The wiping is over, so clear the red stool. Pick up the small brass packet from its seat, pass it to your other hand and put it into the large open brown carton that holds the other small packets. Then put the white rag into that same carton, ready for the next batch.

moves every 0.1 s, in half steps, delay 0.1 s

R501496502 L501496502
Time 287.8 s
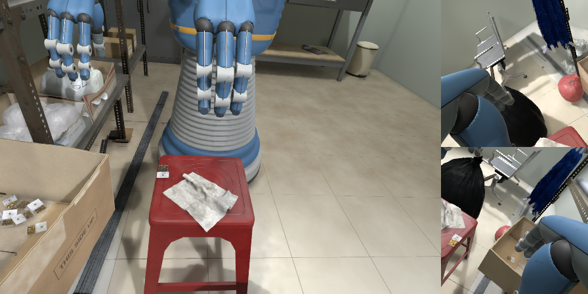C535 R413569441500600500508500400153t526483696i537667699m507668700r478668694e409399452 L500554383500600500492500600154t526517696i537333698m507332700r478331694e572411453

Li499500500m500503500
Li496500500m500531498r500517502
Li493500499m501569477r500566490
Li492500499m503584440r502592454
Li494499499m503558434r504575417
Li497500500m502523455r504533429
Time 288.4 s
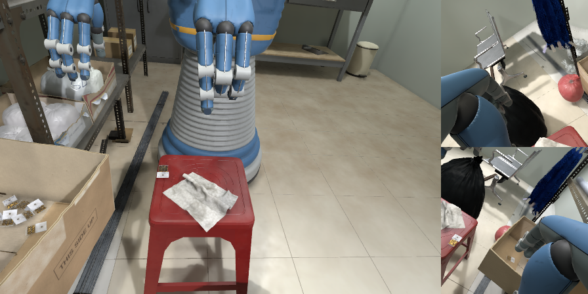C535 R412569441500600500508500400153t526483696i537667699m507668700r478668694e408399452 L500554383500600500492500600116t526517696i529333698m509419655r479419662e572411453

hold
L503498503m500502490r500500490
Lm501500493
Ri499500500m500497500
Ri496500500m500469498r500484502 Lm500500499
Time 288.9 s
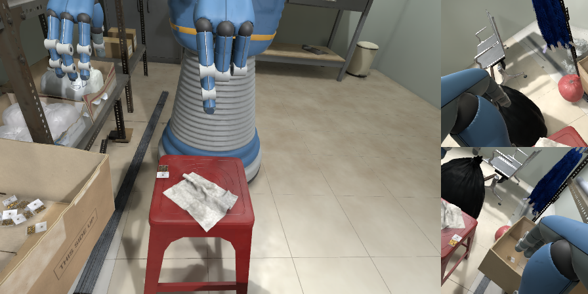C535 R412569441500600500508500400153t526483696i537667699m507668700r478668694e408399452 L500554383500600500492500600110t526518696i527333698m511430620r482436607e572411453

Ri493500499m501431477r500434490
Ri492500499m503416440r502407454
Ri494501499m503442434r504424417
Rm502477455r504468429
Ri499500500
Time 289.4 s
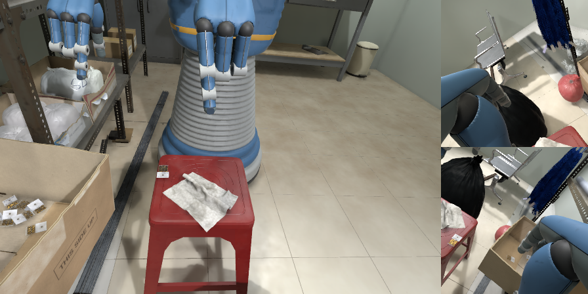C535 R412569441500600500507500400111t526483696i527668697m510572634r481565627e409399452 L500554383500600500492500600110t526518696i527333698m510430620r481436606e572411453

Rm501498490r500500490
Rt500501500i500499500m501500493 Lt500499500i500501500
R505496502t500509502i500491503 L499502503500504500500t500491502i500509502
R511496499497498499500t500514502i500486502m500500499 L495510504500512500500t500486502i500512502
R519494498t500513501i500483501 L492522506500520500500t500487501i499510500
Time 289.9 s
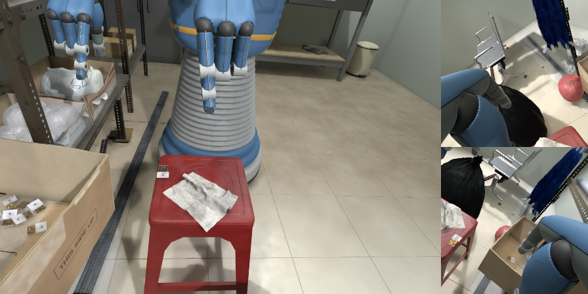C535 R413569441500600500508500400103t526487697i527662699m511570620r481564607e409399452 L500554383500600500493500600100t526513697i527345701m510430620r481436606e572412453

R524492495495496498500i500489499 L488532508498530501500t500492500i499502498
R531492495495496498500i499489500 L485540509498538501500i500501497
R537490494492494497500t500500498i499486500 L481546511498544501500i500506499
R539490493492494497500t500504498i500486500 L479550512499546503500t500496498i500511500
R541490492492494497500t500510500i500488500 L477552513499548503500t500489500i500512500
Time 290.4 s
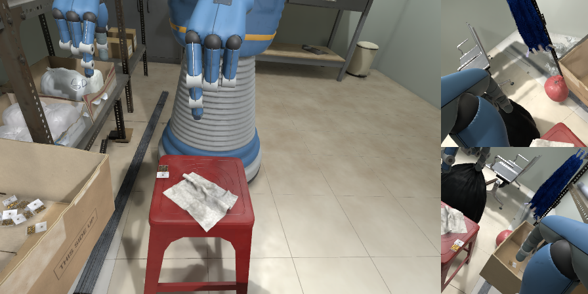C535 R418568440501600497510497401079t527498698i526637700m511570620r481564606e410400451 L497562384501600500517500599083t526501698i527355700m510430620r481436606e574417451

R540490490492494497500t500512500i500487500 L477552513499548503500t500488500i500511500
R541490492494494496500t500512500i500488500 L475552514499550503500t500488500i500511500e512556483
R540490490493494494500t500511500i501488500 L475552512499548503500t500489500i500512498e509556485
R541490492493494494500t500511500i501488500 L475552514499548503500t500489500i501512492e504560485
R540490490491494495500t500511500i501489500 L477552513498548501500t500490500i503512484e498560486
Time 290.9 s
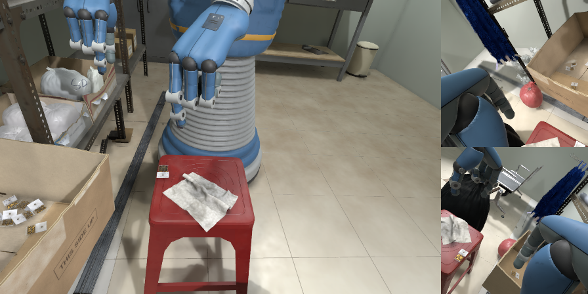C535 R426567437504600492514491401051t527517698i527617700m511570620r481564606e413401449 L491573386501600501549499587054t527483698i527376698m510430620r481436606e575426448

R540490490491494495500t500511500i501489500 L475552514498550501500t500490495i503511482
R540490490491494495500t500511500i501489500 L474550510499550503500t501491490i502510488
R540490490491494495500t500512500i500496500 L472552511499548503500t502490483i501503495
R540490490491494495500t500514500i500496500 L472552511499548503500t501495489i500503499
R540490490491492495500t500514500 L472552511498548501500t501492489i500503500
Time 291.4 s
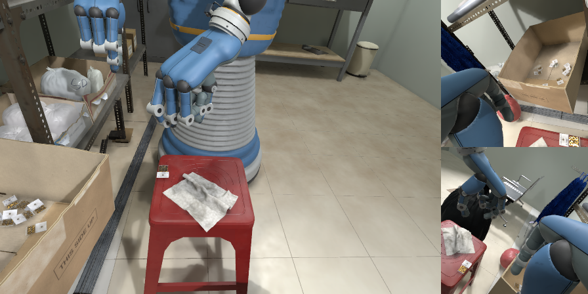C535 R434565434507599486518485403026t527535698i528603700m511570620r481564606e415403448 L486584388501600501576499565029t529465684i531391678m510430620r481436606e571435446

R540490490492492497500t500507500i499500500 L472552511496548502500t500494498i500502499
R539488489491492495500t500507498i501490498m500500498r500501498 L470552512496548502500t501491499i502509497m500500496r500499497
R539488489491494495500t500503500i500499500m499500500r500501500 L470552512498548501500t500498497i500501500m500499500r500499500
R537488489491494495500t500506499i501495499m500500499r500500499 L470552512498546501500m500500501r500500501
R535490490491494495500t501515496i502488496m500500496r500500496 L472546511498542501500t500497497i499499501
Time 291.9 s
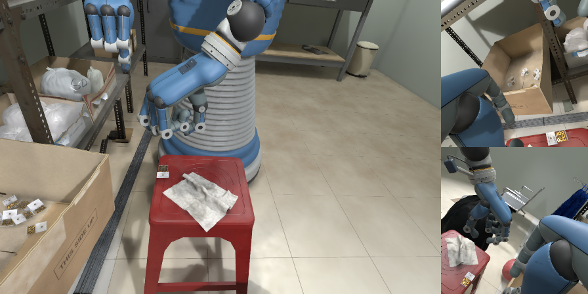C535 R441564431510598481522479405010t527548698i529598699m510570619r481565606e417405447 L480596390501600500594499535018t529457677i532396677m510430618r481435605e562448446

R530492493494494496500t500501500i500499500m500500501r500500501 L476540511498536501500t501498500i500499501
R523494494494496496500t499496502i498508502 L482530508498528501500i500499500
R518494496497496497500i498511503 L487520506498520501500
L494512505498512501500
R507494501t500499500 L497504503
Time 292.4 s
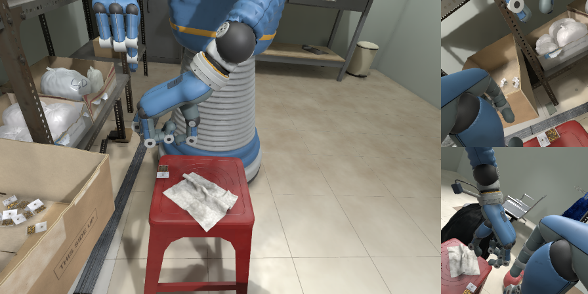C535 R446563429512597477525475406009t526549698i529600700m511570620r481565606e418406446 L476603392501600500599499512018t530456676i531394678m510430619r481435606e556458447

hold
hold
hold
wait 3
R503494503 L503492503
hold
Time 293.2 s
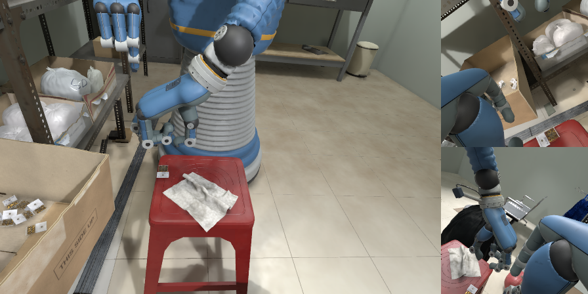C535 R447562429513597477525475407010t526549698i529600700m511570620r481565607e417406446 L475604392500600500599500511018t530456676i531394678m510430619r481435606e556459447

hold
hold
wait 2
R501502502e502508499 L502502504e488518503
R501514502e502520499 L502514504e488530503
R501532502e501538497 L502532504e488548503
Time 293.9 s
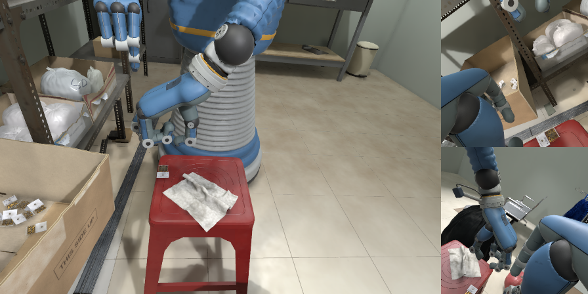C535 R447562429513597477525475407010t526549698i529600700m511570620r481565607e418406446 L475604392500600500599500511018t530456676i531394678m510430619r481435606e556459447

R501550502e499558494 L502550504e491568504
R501556502e499564494 L503556503e491574504
R502552504e500560496 L503552501e493570503
R502548504e499556498 L503548501e493566503
R502544504e500550500 L501544502e495564503
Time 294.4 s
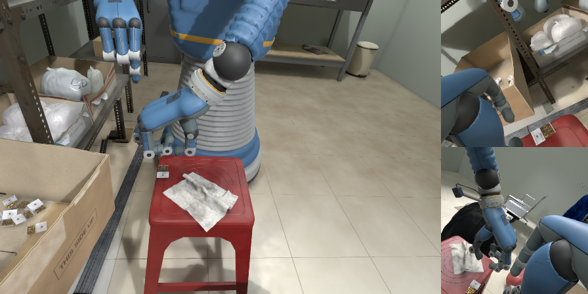C535 R447572429513597477525475407010t526549698i529600700m511570620r481565607e418417445 L476614392500600500599500511018t530456676i531394678m510430619r481435606e556469448

R501544502e500550500 L502544504e495562503
R501540502e499542503 L501538502e495556503
R501526502e502528508 L502526504e494542501
Re502514508 L501510502
hold
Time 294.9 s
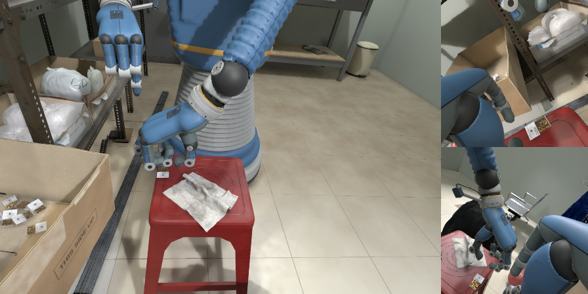C535 R447581429513597477525475407010t526549698i529600700m511570620r481565607e418425446 L475622392500600500599500511018t530456676i531394678m510430619r481435606e556477447

hold
hold
hold
R503498501
L501498506
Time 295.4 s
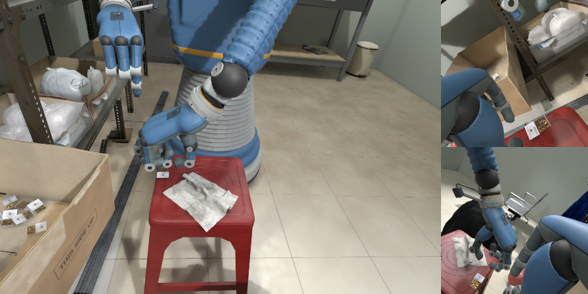C535 R447581429513597477525475407010t526549698i529600700m511570620r481565607e418424446 L475622392500600500599500511018t530456676i531394678m510430619r481435606e556477447

L496504515
L490510527
L485516538500498500500
L480522547
L477530550500496500500
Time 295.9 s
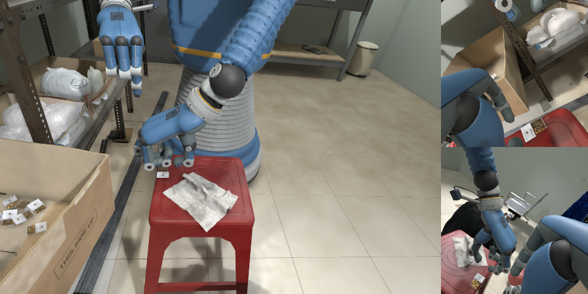C535 R447581429513597477525475407010t526549698i529600700m511570620r481565607e418424446 L474624396500600500599500511018t530456676i531394678m510430619r481435606e556477447

L479538549
L486546537
L493546523
L498540510499500503500
L500532504
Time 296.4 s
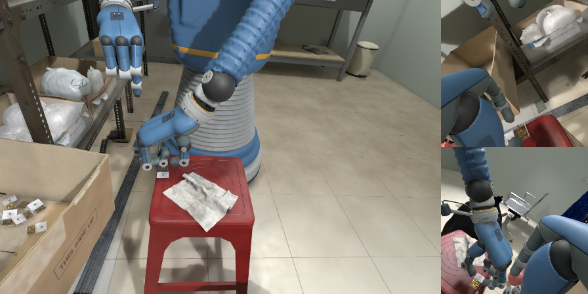C535 R447581429513597477525475407010t526549698i529600700m511570620r481565607e418424446 L470633403501600500599499513018t530456676i531394678m510430619r481435606e555484448

L501522502
L501512502
L501504502
hold
hold
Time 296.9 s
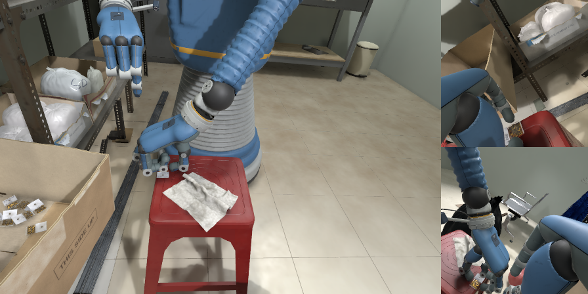C535 R447581429513597477525475407010t526549698i529600700m511570620r481565607e418424446 L470637403500600500599500513018t530456676i531394678m510430619r481435606e555487449

Lt499498500i500502500
Lt499496500i500505500
L501498502
L501496502t500497500i500505500
Li500501500
Lt500498501
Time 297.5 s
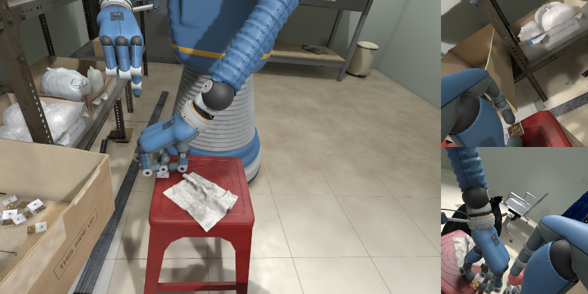C535 R447581429513597477525475407010t526549698i529600700m511570620r481565607e418424446 L470637403500600500599500513011t529451675i531399679m510430619r481435606e555487449

Lt500497501i500499500
L501498502
Lt500496500
hold
L502498504t500497500
hold
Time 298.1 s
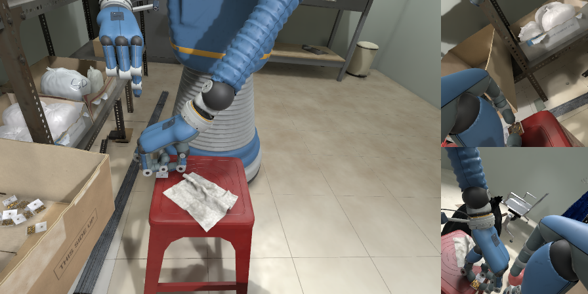C535 R447581429513597477525475407010t526549698i529600700m511570620r481565607e418424446 L470637403500600500599500513007t529447676i532398679m510430619r481435606e555487449

Lt500498500
Lt500498500
hold
Lt500502500i500502499
Lt501500499i501504498m500500496r500500496
L501498502m500501495r500500495
Lm500501495r500500495
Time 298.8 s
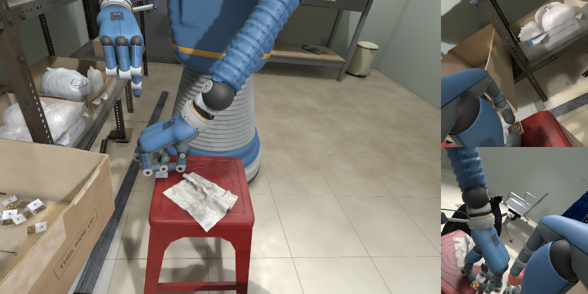C535 R447581429513597477525475407010t526549698i529600700m511570620r481565607e418424446 L470637403500600500599500513006t530447675i532399678m511430616r481435603e556487448

Lm500500495r500500495
Li500503500m501500495r500499495
Lm501500495r500499496
Lt500499500m500500495r500499496
R505496502498500501500 L503494501m500499496r500499496
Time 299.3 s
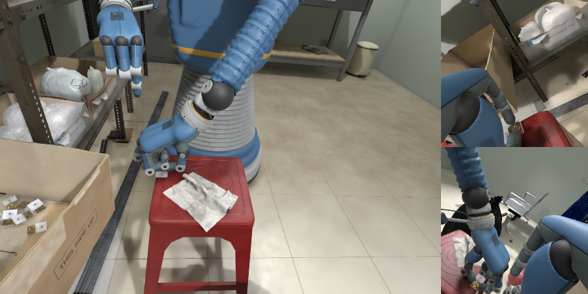C535 R447581429513597477525475407010t526549698i529600700m511570620r481565607e418424446 L470637403500600500599500513006t530447675i532399678m511431608r481434596e556487448

R513494499496498500500 L503488501m500499497r500498497
R525490497492496497500 L503478501m500498498
R536486492489494496500 L503460503t500498499
R547482492489494494500 L503442503t500497499i500502499
R556478487486492493500 L508422503504498500500
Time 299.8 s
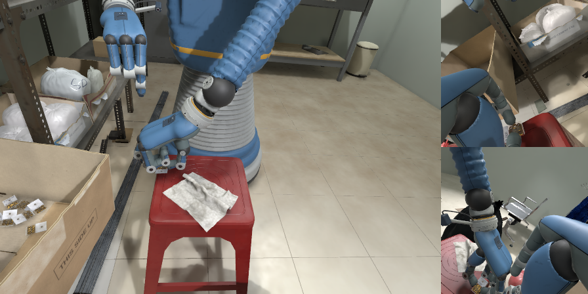C535 R452579428515595473527470409010t526549698i529600700m511570620r481565607e420426445 L470632403500600500599500513006t530447675i532400678m511429604r481432593e557483448

R562478487483492492500 L517406499511494504500
R566478485481490493500 L533394496523490507500
R566478485481490491500 L548394495531486510500
R566478485481490491500 L560404492539484513500
R566478485482490491500 L565416492543482513500e533478496
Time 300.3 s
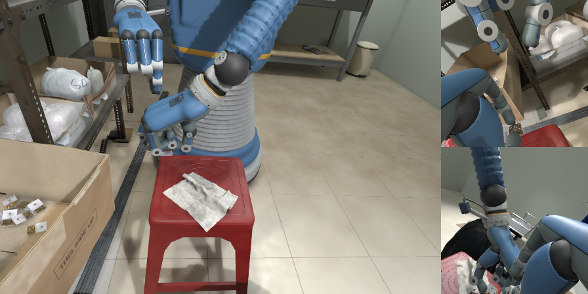C535 R465575424521591463531458415010t526549698i529600700m511570620r481565607e424430442 L476613403495599512598503520006t529446675i532400678m511428604r481432593e565467446

R567478487482490491500 L567428493546482514500e532494498
R568478484482490491500 L567430493546482514500
R566478485481490491500 L567432493544480515500
R566478485481490491500 L566434496544480515500
R566478485481490491500 L567434493544480515500
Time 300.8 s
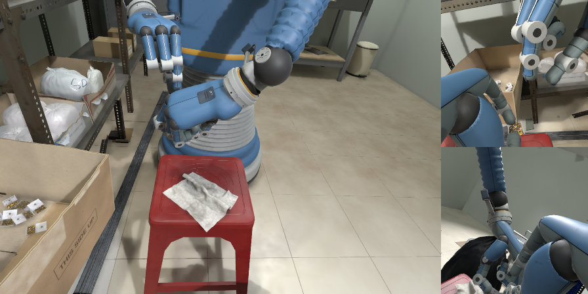C535 R478571419528584454534446423010t526549698i529600700m511570620r481565607e428436440 L488599403482590539594505534006t529446675i532400678m511428604r481432593e575464445

R566478485482490491500 L566436496544482515500
R566478485482490491500 L566436496546482514500
R565478483482490491500 L566438496543482513500
R564478486482492491500 L563440497541482512500
R561480485483492492500 L559446499536484512500
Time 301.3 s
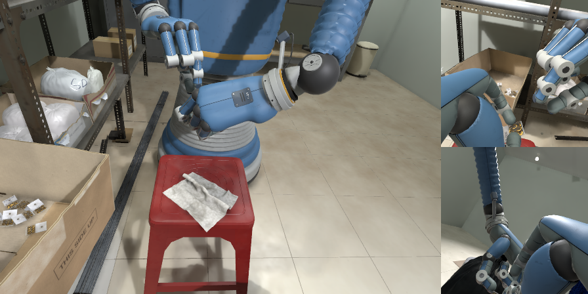C535 R492567415536576446535436432010t526549698i529600700m511570620r481565607e434441438 L500585402467573559588501547006t529446675i532400678m511428604r481432593e585466445

R552482489484492494500 L550452499534486511500
R544484491487494495500 L542460500528490509500
R532490494491494495500 L531468501520492506500
R522492496494496496500 L521478503515496504500
L512486501
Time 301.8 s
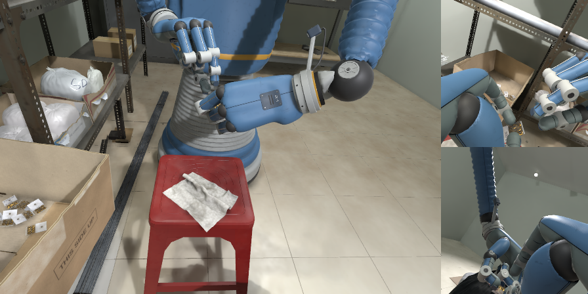C535 R500564413540571442536429439010t526549698i529600700m511570620r481565607e438444437 L507577402458560568584497554006t529446675i532400678m511428604r481432593e592467445

hold
hold
R501496502
hold
hold
hold
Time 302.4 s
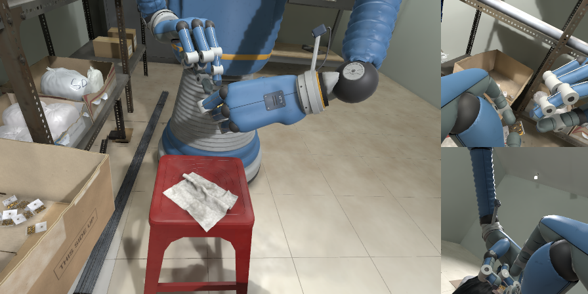C535 R501564412541570441536429440010t526549698i529600700m511570620r481565607e439444437 L508577402458558569584496554006t529446675i532400678m511428604r481432593e592468445

L500496504
hold
L500498504
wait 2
R506506495
R513514490
R519526480
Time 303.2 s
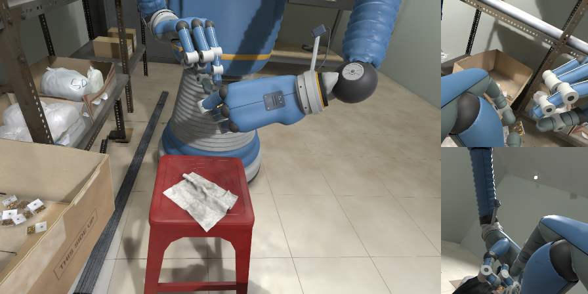C535 R501564412541570441536429440010t526549698i529600700m511570620r481565607e439445437 L508577402458558570584496554006t529446675i532400678m511428604r481432593e592468445

R522530477
R520530476
R517524479
R511518486
R509510491
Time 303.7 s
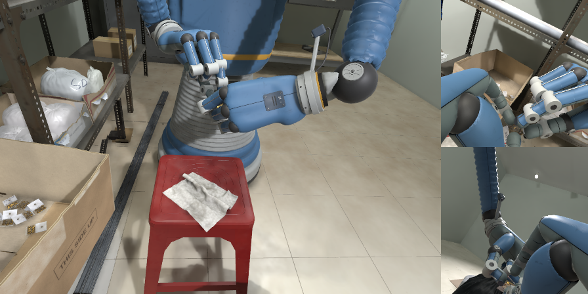C535 R505570407541570441536429440010t526549698i529600700m511570620r481565607e441450436 L508577402458558569584496554006t529446675i532400678m511428604r481432593e592468445

R505506496
R502500499
hold
L499496503
R501496502
hold
Rt500505500i500495500
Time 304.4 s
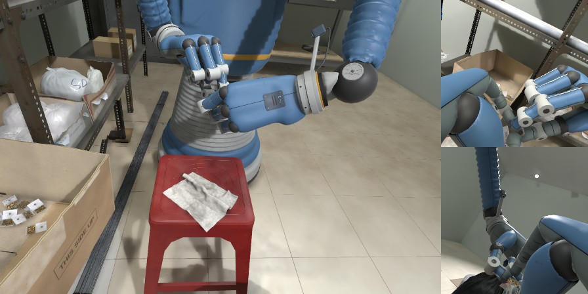C535 R506572406541570441536429440010t526549698i529600700m511570620r481565607e441450436 L508577402458558570584496554006t529446675i532400678m511428604r481432593e592468445

hold
Rt500505500i501495500
Rt500505500i501494500
Rt500504500i501494500
Rt500504500i501493500
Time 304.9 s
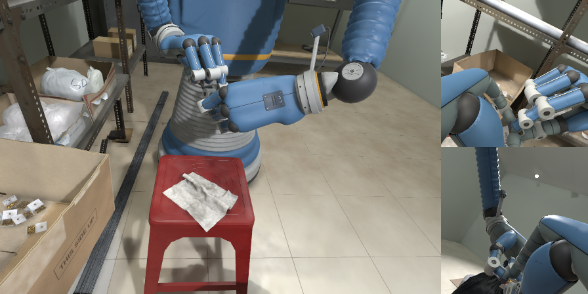C535 R506571406541570441536429440000t526556698i529594701m510570620r481565607e441450436 L508577403458558569584496554006t529446676i532400678m511428604r481432593e592468445

Rt500499500i501492499 Lt500498500m500500501r500500501
Rt500499500i501491499 Lt500499500i500501500m500501503r500501502
Rt500504499i501494498m500500499r500500499 Lm500501504r500501503
Rt500508498i501493497m500500495r500500496 Lt501498499r500501503
Rt501510497i502492496m500499495r500500495
